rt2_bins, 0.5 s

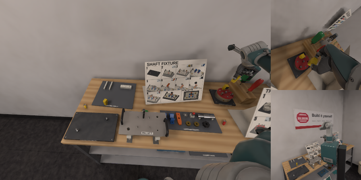R 399 -801 221, -2 -2 -100, 4 -100 2, 13, tips 16 27 124, 16 65 125, 6 45 63, -10 43 56, -22 42 51. Base. Head -20 47. Camera 128 -35 663, 64 -23 -73, -34 -94 0

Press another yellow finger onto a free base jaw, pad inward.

0 128 127 67 128 128 128 255 128 128 128 128 128 128 128 128 128 128 128 128 128 128 128 128 128 128 128 128
